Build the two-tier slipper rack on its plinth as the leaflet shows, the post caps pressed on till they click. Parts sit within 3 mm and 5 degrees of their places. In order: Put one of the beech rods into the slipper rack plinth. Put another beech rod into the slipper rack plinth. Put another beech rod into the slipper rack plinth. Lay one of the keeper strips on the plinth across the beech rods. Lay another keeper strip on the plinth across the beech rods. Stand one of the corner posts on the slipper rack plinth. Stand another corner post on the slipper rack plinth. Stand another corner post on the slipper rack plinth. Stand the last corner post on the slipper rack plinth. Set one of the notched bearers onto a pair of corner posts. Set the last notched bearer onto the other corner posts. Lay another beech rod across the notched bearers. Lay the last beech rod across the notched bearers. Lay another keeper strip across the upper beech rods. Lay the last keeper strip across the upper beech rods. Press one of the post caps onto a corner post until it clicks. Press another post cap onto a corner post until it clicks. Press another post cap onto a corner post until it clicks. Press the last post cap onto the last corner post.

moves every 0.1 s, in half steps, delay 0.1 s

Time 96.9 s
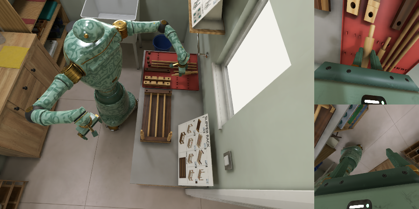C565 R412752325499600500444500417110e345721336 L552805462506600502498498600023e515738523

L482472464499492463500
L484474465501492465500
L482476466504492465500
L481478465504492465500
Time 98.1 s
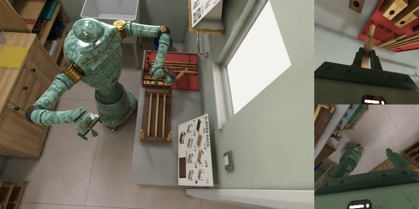C565 R412752325499600500444500417110e345721336 L542792440573566517479499598023e515729496

L487492482505494480500
L481492476507494473500
L477492469509492470500
L477492466509490467500
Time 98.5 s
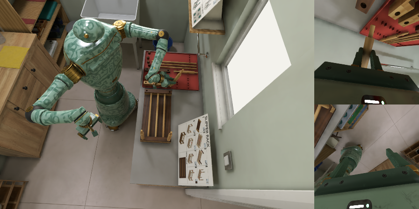C565 R412752325499600500444500417110e345721336 L539790435582552522475498597023e512727484

L477492469509492467500
L477496472509492470500
L481512476508494477500
L487526485505496483500
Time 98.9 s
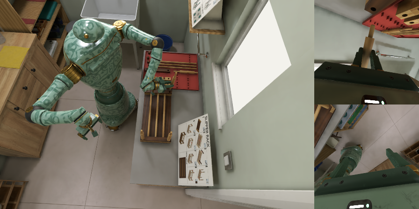C565 R412752325499600500444500417110e345721336 L535789429590530531468498595023e502727465

L493528493
L497522500
L499512501
hold
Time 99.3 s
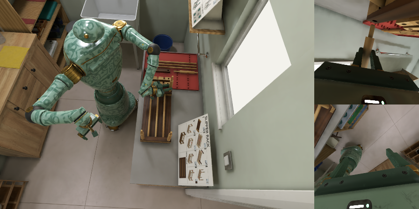C565 R412752325499600500444500417110e345721336 L533794426592522533466498594023e498732458

hold
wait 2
L500500503
L501504504
L501508501
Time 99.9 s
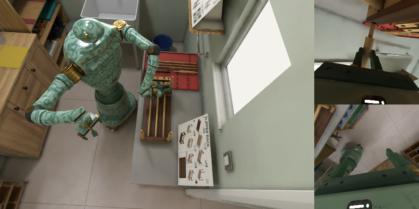C565 R412752325500600500444500417110e345721336 L533795427592522533466498594023e498733459

L500512500
L499516501
L499518501
L499516501
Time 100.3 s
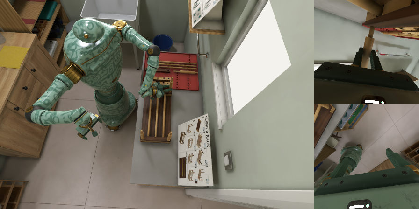C565 R412752325500600500444500417110e345721336 L533797427592522533466498594023e498735458

L500510500
hold
hold
hold
